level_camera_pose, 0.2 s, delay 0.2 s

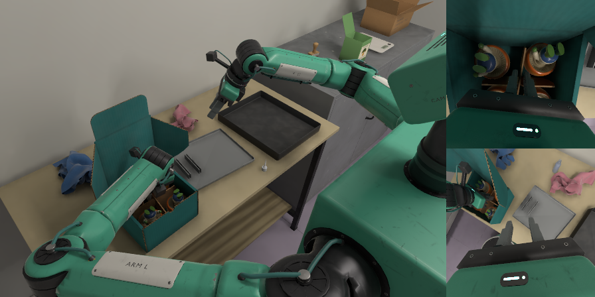R -5 597 823, -47 88 3, 11 3 99, 35. L -189 824 675, -19 95 26, 80 0 60, 14. Base. Camera 906, 3 68 74, 100 -4 0
R499649456453588503511503599035 L453706419481595526580500560014 B500500500

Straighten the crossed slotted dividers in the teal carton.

L453706419481595526580500560010
